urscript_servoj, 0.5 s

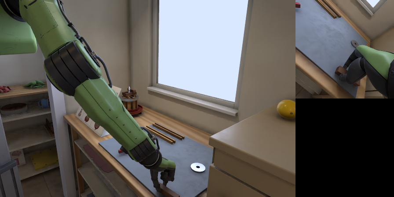R joints -44 49 74 -2 61, 169 -541 39, -5 -6 -100, 95 -32 -3, 6, tips 15 31 124, 16 61 125, 7 44 65, -10 41 57. Torso joints 908. Camera -365 -741 529, 87 41 -28, 43 -90 0
servoj([-0.7762, 0.8625, 1.2837, -0.0367, 1.0684])
rq_move(238)
set_thumb([0.015, 0.031, 0.124])
set_index([0.016, 0.061, 0.125])
set_middle([0.007, 0.044, 0.065])
set_ring([-0.010, 0.041, 0.057])
set_torso([0.908])

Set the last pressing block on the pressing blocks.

servoj([-0.7774, 1.0316, 1.5480, -0.4928, 1.3307])
rq_move(255)
set_thumb([0.016, 0.042, 0.121])
set_index([0.017, 0.050, 0.121])
set_middle([0.007, 0.045, 0.063])
set_ring([-0.010, 0.042, 0.056])
